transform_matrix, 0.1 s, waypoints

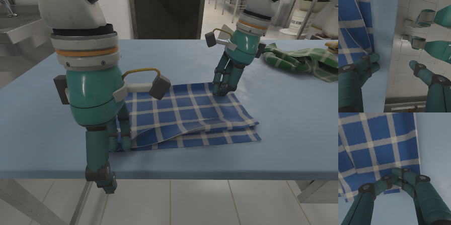R 558 -134 819, 0 20 -98, 100 -1 0, 0, tips 0 -1 142, 12 2 145, -12 2 145. L 340 82 836, -15 1 -99, -98 -9 15, 60, tips 0 39 146, 12 -38 147, -12 -38 147. Base. Head 0 40. Camera 193 0 1054, 76 0 -64, 0 -100 0
right matrix: 0.005 1.000 0.004 0.558 0.980 -0.006 0.198 -0.134 0.198 0.003 -0.980 0.819; gripper: 0.000; thumb: 0.000 -0.001 0.142; index: 0.012 0.002 0.145; middle: -0.012 0.002 0.145
left matrix: 0.084 -0.985 -0.151 0.340 -0.996 -0.087 0.008 0.082 -0.021 0.149 -0.989 0.836; gripper: 0.060; thumb: 0.000 0.039 0.146; index: 0.012 -0.038 0.147; middle: -0.012 -0.038 0.147
base: 0.000 0.000 0.000
head: -0.002 0.700

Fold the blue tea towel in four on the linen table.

right matrix: 0.005 1.000 0.007 0.559 0.980 -0.006 0.200 -0.134 0.200 0.006 -0.980 0.819; thumb: 0.000 0.017 0.131; index: 0.012 -0.012 0.137; middle: -0.012 -0.012 0.137
left matrix: 0.082 -0.986 -0.148 0.344 -0.997 -0.083 0.005 0.081 -0.017 0.147 -0.989 0.880; thumb: 0.000 0.038 0.146
head: -0.002 0.696
